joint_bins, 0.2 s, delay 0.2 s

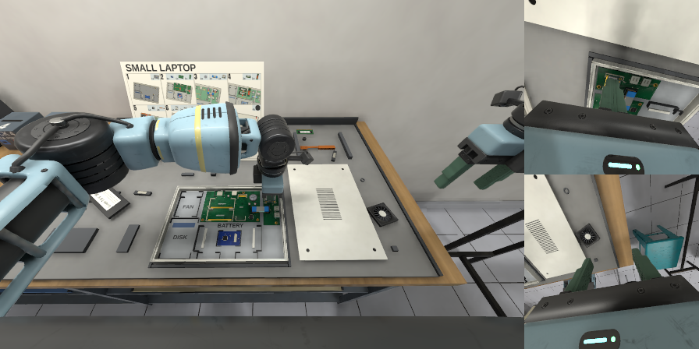R joints 130 76 -87 114 -82 101 -139, 427 -404 183, 0 -1 -100, -3 -100 1, 70. L joints 116 8 -97 86 86 -82 -11, 493 -23 34, 1 0 -100, -100 0 -1, 0. Torso joints 376. Base. Head 0 50. Camera 201 0 474, 65 0 -76, 0 -100 0

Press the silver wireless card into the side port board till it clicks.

128 128 128 127 128 128 127 162 128 128 128 127 128 128 127 12 128 128 128 128 128 128
